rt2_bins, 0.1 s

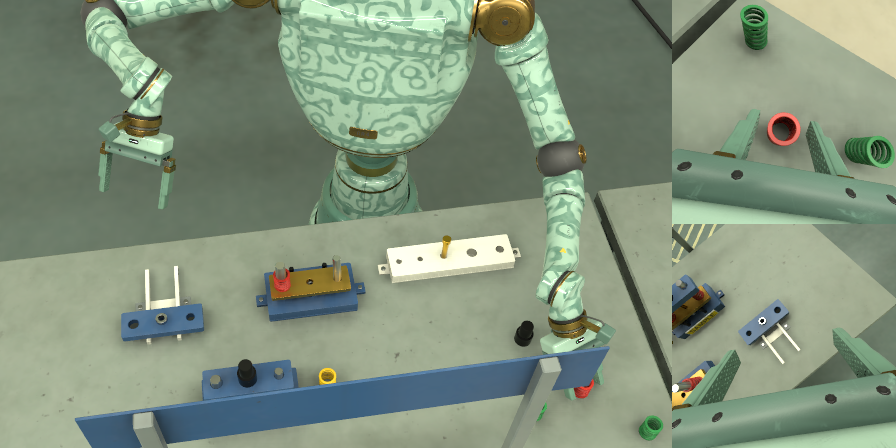R 454 -375 263, 56 -7 -82, -13 -99 0, 110. L 551 504 29, 48 41 -78, 64 -77 0, 56. Base. Camera 1324 185 1528, -57 -12 -82, -20 98 0

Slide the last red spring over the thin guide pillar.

0 128 128 128 128 128 128 0 128 128 128 128 128 128 209 128 128 128
